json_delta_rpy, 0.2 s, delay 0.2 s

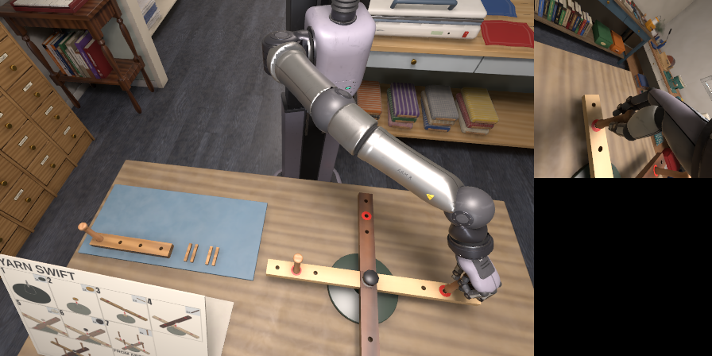R 663 122 146, -2 -2 -100, 92 39 -3, 9, tips 13 27 105, 20 48 105, 6 49 106, -9 34 54. Base. Camera 771 -258 756, -56 3 -83, 11 99 -5

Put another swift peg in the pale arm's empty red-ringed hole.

{"arm": {"position": {"x": -0.3, "y": -0.5, "z": -0.8}, "grip": 0.00}}
